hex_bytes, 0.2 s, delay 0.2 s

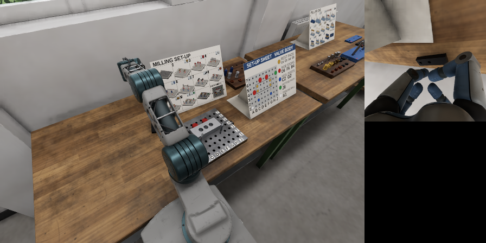R -193 630 847, 14 83 54, -91 -11 39, 2, tips 0 0 158, 21 0 124, 0 21 124, -21 0 125. Base. Head -31 49. Camera 1545, 0 75 66, 100 0 0

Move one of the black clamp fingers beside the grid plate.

8357EC84D800800800FC3800800800800800800800800800800800800800800800800800
